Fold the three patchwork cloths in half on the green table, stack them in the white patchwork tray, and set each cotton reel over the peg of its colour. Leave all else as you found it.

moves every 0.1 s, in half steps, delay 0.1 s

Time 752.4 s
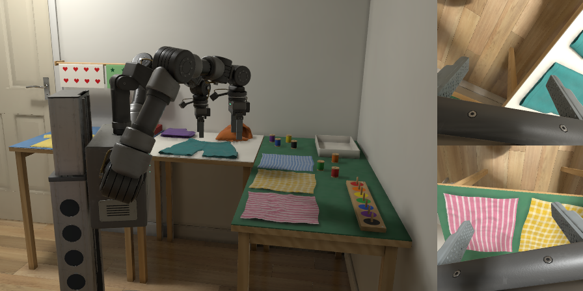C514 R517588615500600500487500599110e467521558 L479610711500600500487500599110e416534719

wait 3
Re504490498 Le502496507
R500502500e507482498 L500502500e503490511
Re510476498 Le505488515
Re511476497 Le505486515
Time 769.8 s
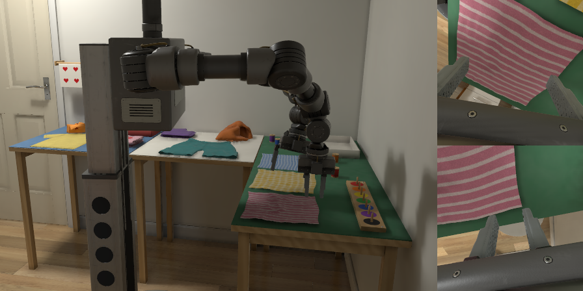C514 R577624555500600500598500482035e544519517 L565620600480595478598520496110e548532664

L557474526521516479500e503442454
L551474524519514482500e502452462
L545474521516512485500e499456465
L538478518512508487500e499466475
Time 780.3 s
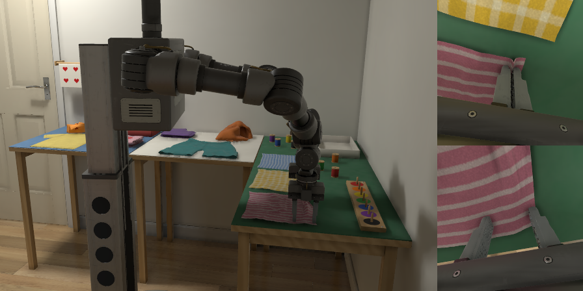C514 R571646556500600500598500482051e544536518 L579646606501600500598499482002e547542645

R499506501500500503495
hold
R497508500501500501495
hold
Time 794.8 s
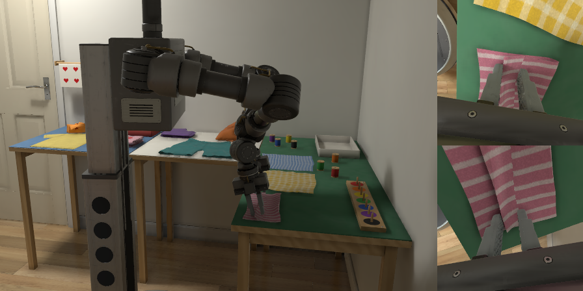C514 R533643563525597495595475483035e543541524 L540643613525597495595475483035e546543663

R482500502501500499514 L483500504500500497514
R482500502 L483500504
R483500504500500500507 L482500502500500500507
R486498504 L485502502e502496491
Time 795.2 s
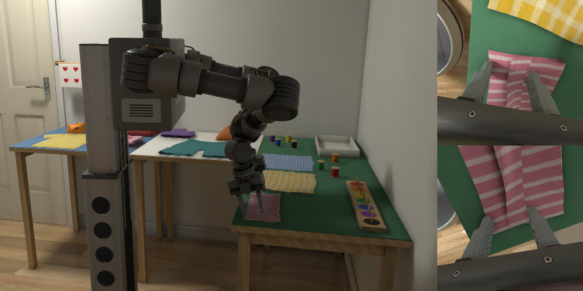C514 R530643564525597496595474483056e543542526 L536643614526596495595474483056e546544663

R490500502 L490502502e501498493
L494500500
hold
hold
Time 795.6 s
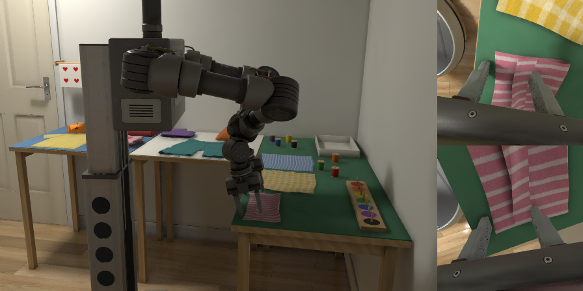C514 R529643564525597496595474483056e543542527 L535643614525597495595474483056e546544662

hold
R503498500502500504500 L503500500502500504500
R506498500502500510500 L507498498502502510500
R510496498504502517500 L511496497502502515500
R511496497504502520500 L514494496503500521500
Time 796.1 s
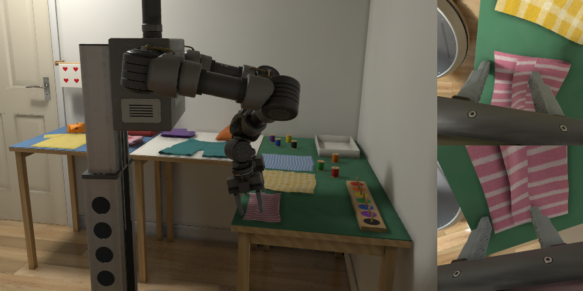C514 R529643564522598496596478483056e543542525 L536643614522598496596478482056e546543662

R511498499504500522500 L513498498504500522500
R508502500504500522500 L510502498504500522500
R501508501504500522500 L501508499503500521500
R493510502504500520500 L494512500502500518500
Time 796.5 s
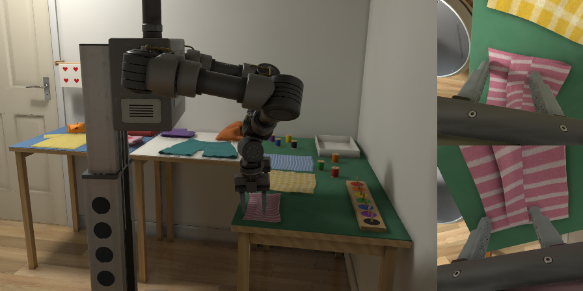C514 R531643564506600499598494482056e543540516 L538643613506600499598494482056e546541664

R486510501 L487510502502500513500
R480504504502500504500 L482506502
R476502503 L478500504
R475500504 L478500504
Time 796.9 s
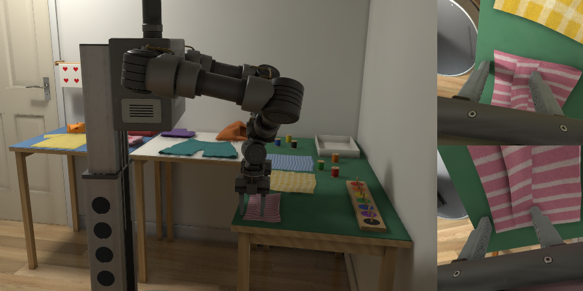C514 R528644564500600501598500482056e543542515 L535644613500600500598500482056e546542664

R476500503 L479500505
R478500504 L478500504
R478500504 L478500504
R475500504 L478500504
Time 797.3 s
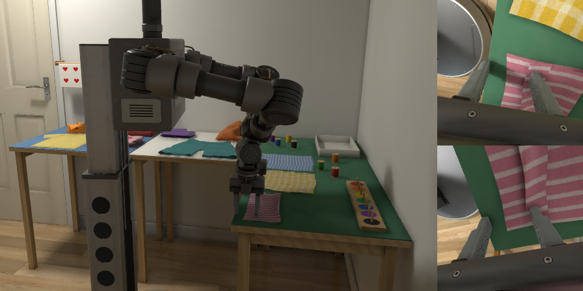C514 R524644565500600501598500482056e542543516 L531644614500600500598500482056e546543664

R475500504 L478500504
R478500504 L479500503e501498496
R478500504 L479500503
R478500504 L479500503
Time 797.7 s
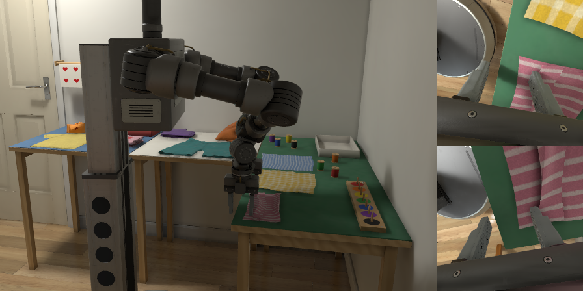C514 R519644566500600501598500482056e542544518 L527644615500600500598500482056e546544664

R476500503 L478500504
R476498503 L478498504
R482492502 L482492502
R485486502 L485486502
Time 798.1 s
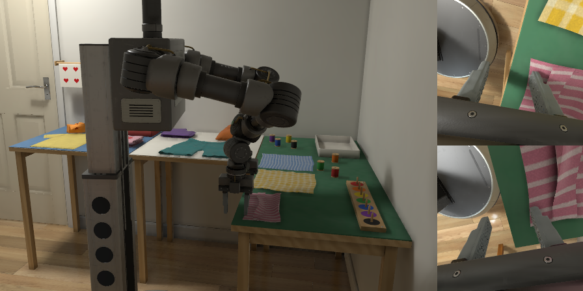C514 R515644567500600501598500482056e542545520 L523644616500600500598500482056e546544664

R490480502 L490480502
R493478502 L493478502
R493476502 L494478500
R493478502 L494478500
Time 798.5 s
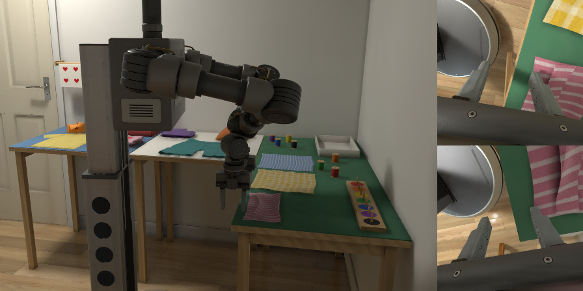C514 R513640567501600501598500482056e543543521 L521640616500600500598500482056e546542663

R494482500e503480508 L494482500
R497488500 L496486502
R499494499
hold
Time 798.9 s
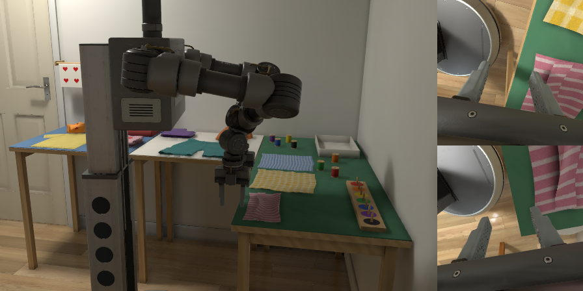C514 R513637567501600501598500482056e543540523 L520637616500600500598500482056e547540663

hold
hold
R508500500 L507502498
R518502498 L517502496
R531506495 L528506493
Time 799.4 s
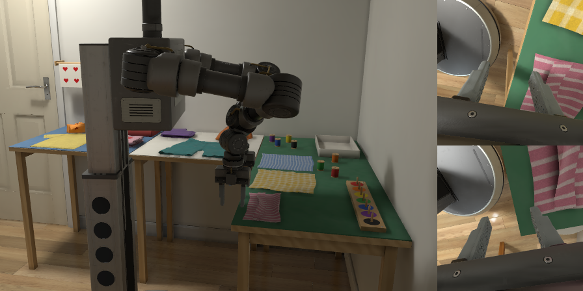C514 R514637567500600501598500482056e543539522 L521638616500600500598500482056e547540663

R539508495499500501500 L536506492
R542508495 L539508492
R542508495 L541508491
R541508493 L541508491
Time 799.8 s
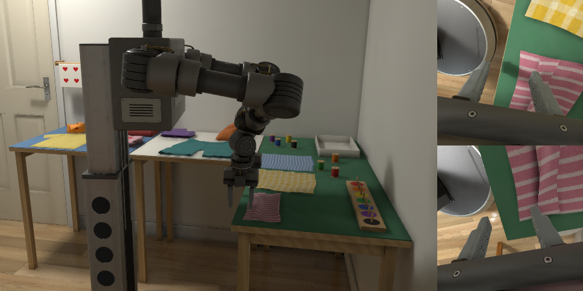C514 R521639566500600500598500482056e543539518 L529639614500600500598500482056e547540664

R541510493 L538510491500498500500
R534518495 L534518492
R527528497 L524526494e500510494
R514530499 L515528498
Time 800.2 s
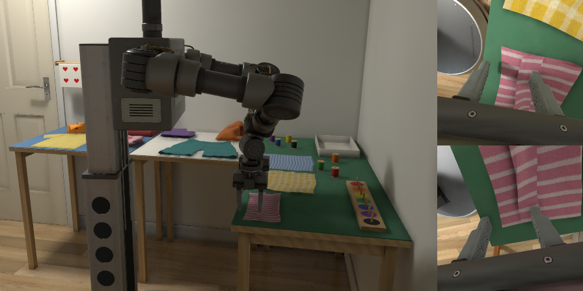C514 R528641565500600500598500482056e543539515 L535641613500600500598500483056e547540664

R506522500 L506522500
R500512500 L500512500
hold
hold
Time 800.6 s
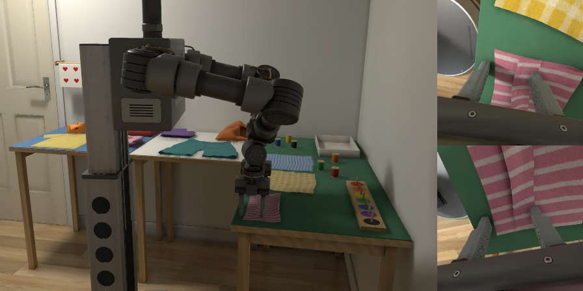C514 R529645565500600500598500482056e542543515 L536645613500600500598500483056e546543663

L500500500
hold
R497500500 L497500500
R493500502 L494500500
R487500502 L489500503
R483498504 L485500502
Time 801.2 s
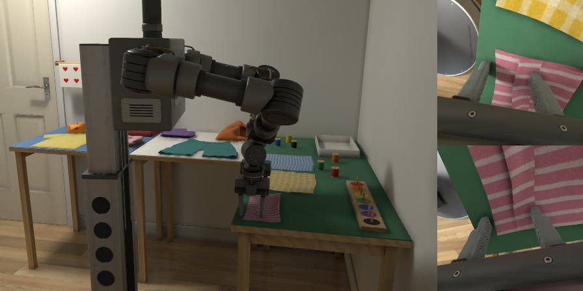C514 R529645565500600500598500482056e542543515 L535645613500600500598500483056e546543663

R480498504 L480500504
R480500504 L480500504
R482500502 L480500504
R482500502 L480500504
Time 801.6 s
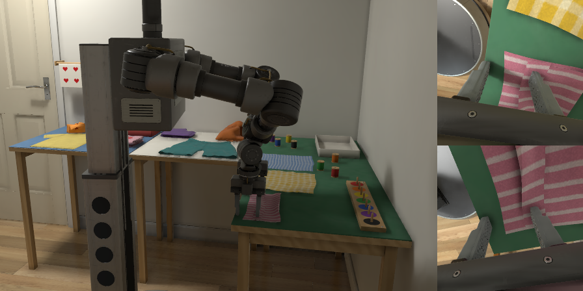C514 R525645565500600500598500482056e542544517 L532645614500600500598500483056e546544663

R482500502 L482500502
R486500501 L486500504
R492500500500498500500 L493500502
hold
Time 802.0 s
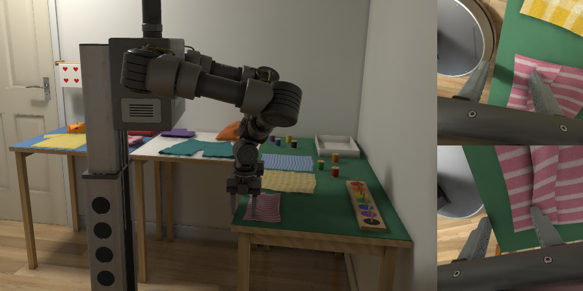C514 R522645566500600500598500482056e542544518 L529645614500600500598500483056e546544663

R499500501 L499500499
hold
hold
R503488500 L503490500
R507478498 L508480497499502499500
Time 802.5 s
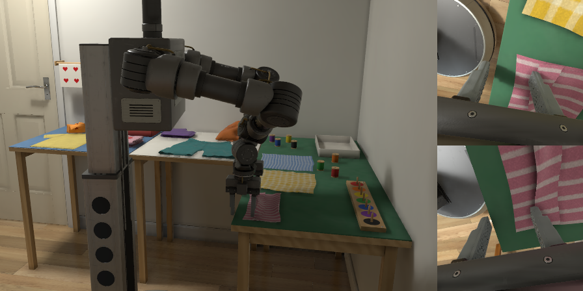C514 R521645566500600500599500483056e542544518 L528645614500600500598500483056e546544663

R522474496500502500500 L521474495
R535478494500502500497 L535476491500500500497
R544486493e503474487 L546484490
R549492493 L552492487500500500496
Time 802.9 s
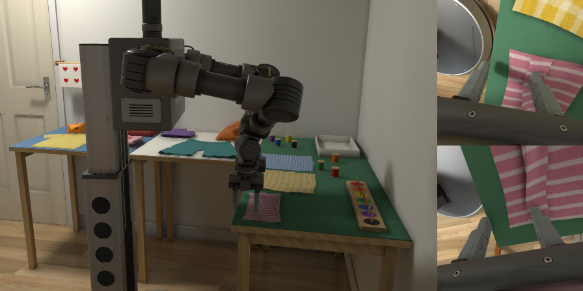C514 R526641565500600500598500482056e543539515 L533641613500600500598500482056e547540663

R549498493 L553498488
R549500493 L553500488e504486490
R549500493 L553500488
R549500493500500500497 L553500488
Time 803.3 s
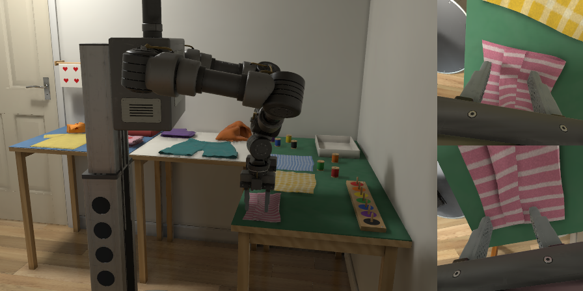C514 R535640564500600500598500482053e543537513 L543640611500600499598500482052e547538662

R549506493 L550504489
R545512495 L546510490500500500497
R528518496 L529518494
R511520499 L513520498
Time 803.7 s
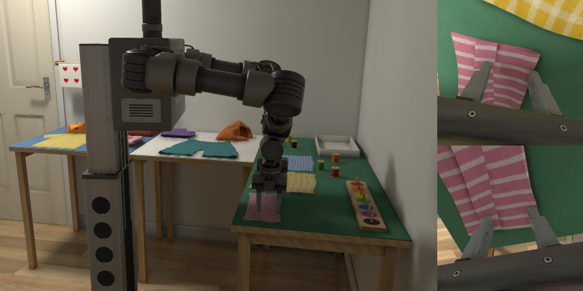C514 R544642562499600500598501482050e543538513 L552642608500600500598500482049e547539659

R500514500 L501516499
R499506501
hold
hold
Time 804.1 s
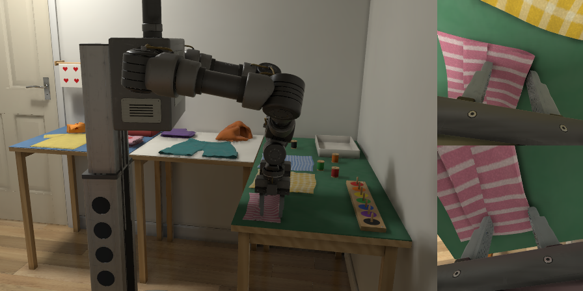C514 R545644562500600500598500482050e543539513 L553644608500600500598500482049e547540658

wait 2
L499500501
R500502500 L499502501
R500506500 L500506500
R500508500 L500508500
R500508500 L500508500
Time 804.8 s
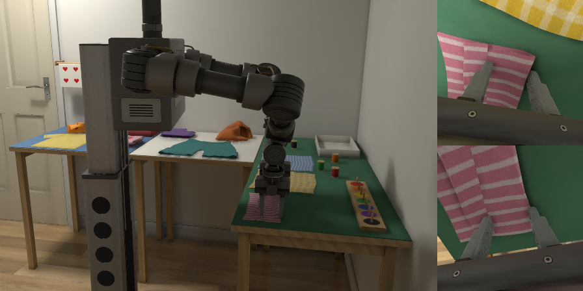C514 R545645562500600500598500482050e543540513 L553645608500600500598500482049e547541658

R500506500 L500506500
R500506500 L500506500
R500506500 L499508499
hold
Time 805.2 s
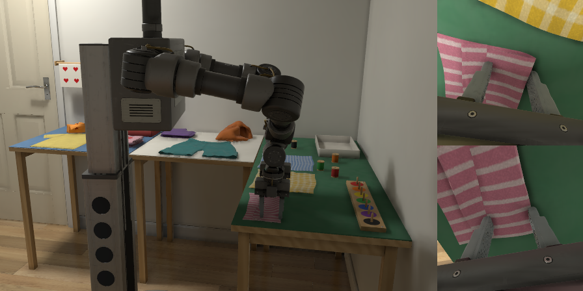C514 R545646562500600500598500482050e543540513 L553646608500600500598500482049e547541658

R500506500
L500506500
hold
R499506499501500499495 L499506499499500499497
R497506500 L497506500
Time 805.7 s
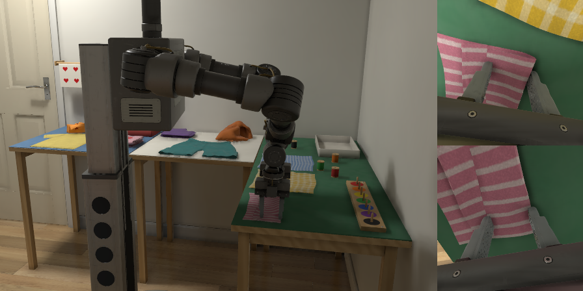C514 R545646562499600500598501482050e543540513 L553646608500600500598500482049e547541658

R496506499500500500490 L497506500499500499492
R497506500499500499500 L494506500
R497506500499500499496 L494506500500500500490
L492508500500500500490
